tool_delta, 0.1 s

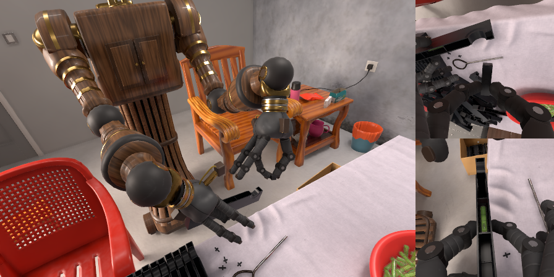R -10 427 338, 51 78 36, 51 6 -85, 10, tips 0 -15 144, 23 78 145, 0 12 146, -23 78 145. L 116 361 380, -12 88 -45, 96 22 19, 8, tips 0 15 145, 23 -91 139, 0 -11 147, -23 -91 139. Camera 528, -6 54 84, 99 11 0

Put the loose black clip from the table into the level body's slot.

R500500500500500500490t500525487i500500500m500464477r500500500 L500474505506501526492t500496498i500499500m500507497r500499500
